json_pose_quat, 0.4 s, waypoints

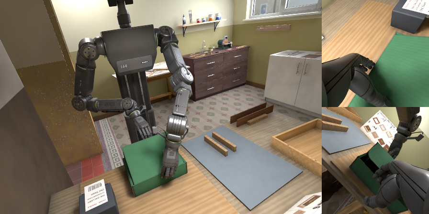R 302 -44 917, 20 5 -98, 95 22 20, 44, tips 12 11 104, 17 68 105, 4 66 105, -10 67 102, -23 71 92. L 523 -39 911, -56 -10 -82, -78 40 48, 81, tips 12 9 103, 17 -89 104, 3 -90 106, -11 -90 102, -23 -87 86. Base. Camera 1051 -178 1442, -86 27 -43, 35 93 -13
{"right": {"position": [0.302, -0.044, 0.917], "rotation": [0.063, 0.619, 0.779, 0.080], "gripper": 0.044, "thumb": [0.012, 0.011, 0.104], "index": [0.017, 0.068, 0.105], "middle": [0.004, 0.066, 0.105], "ring": [-0.010, 0.067, 0.102], "little": [-0.023, 0.071, 0.092]}, "left": {"position": [0.523, -0.039, 0.911], "rotation": [0.271, 0.533, -0.793, -0.121], "gripper": 0.081, "thumb": [0.012, 0.009, 0.103], "index": [0.017, -0.089, 0.104], "middle": [0.003, -0.090, 0.106], "ring": [-0.011, -0.090, 0.102], "little": [-0.023, -0.087, 0.086]}, "base": [0.000, 0.000, 0.000]}

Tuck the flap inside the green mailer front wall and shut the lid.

{"right": {"position": [0.334, -0.044, 0.897], "rotation": [0.129, 0.610, 0.765, 0.164], "gripper": 0.047, "thumb": [0.012, 0.010, 0.104], "index": [0.017, 0.069, 0.105], "middle": [0.003, 0.071, 0.106], "ring": [-0.010, 0.070, 0.102], "little": [-0.023, 0.070, 0.092]}, "left": {"position": [0.523, -0.039, 0.909], "rotation": [0.272, 0.534, -0.792, -0.121], "thumb": [0.012, 0.005, 0.104], "little": [-0.023, -0.088, 0.086]}}
